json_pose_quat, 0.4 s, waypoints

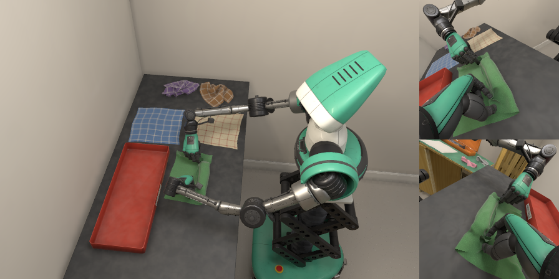R 546 -89 873, -21 0 -98, 0 100 0, 5, tips 15 33 124, 16 61 126, 6 43 72, -10 40 63, -21 39 57. L 547 110 873, -21 0 -98, 0 100 0, 6, tips 15 -31 125, 16 -62 126, 6 -44 71, -10 -41 64, -22 -39 57. Base. Camera 352 1015 2229, 9 -67 -74, -99 -12 0
{"right": {"position": [0.546, -0.089, 0.873], "rotation": [0.104, 0.002, -0.995, 0.001], "gripper": 0.005, "thumb": [0.015, 0.033, 0.124], "index": [0.016, 0.061, 0.126], "middle": [0.006, 0.043, 0.072], "ring": [-0.010, 0.040, 0.063], "little": [-0.021, 0.039, 0.057]}, "left": {"position": [0.547, 0.110, 0.873], "rotation": [0.106, 0.000, -0.994, 0.001], "gripper": 0.006, "thumb": [0.015, -0.031, 0.125], "index": [0.016, -0.062, 0.126], "middle": [0.006, -0.044, 0.071], "ring": [-0.010, -0.041, 0.064], "little": [-0.022, -0.039, 0.057]}, "base": [0.000, 0.000, 0.000]}

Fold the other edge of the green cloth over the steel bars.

{"right": {"position": [0.547, -0.093, 0.873], "gripper": 0.015, "thumb": [0.015, 0.024, 0.124], "index": [0.015, 0.069, 0.125], "middle": [0.006, 0.044, 0.074], "ring": [-0.010, 0.040, 0.066], "little": [-0.021, 0.039, 0.059]}, "left": {"position": [0.548, 0.113, 0.873], "gripper": 0.015, "thumb": [0.015, -0.024, 0.124], "index": [0.015, -0.069, 0.126], "middle": [0.006, -0.044, 0.074], "ring": [-0.010, -0.040, 0.066], "little": [-0.021, -0.039, 0.060]}}
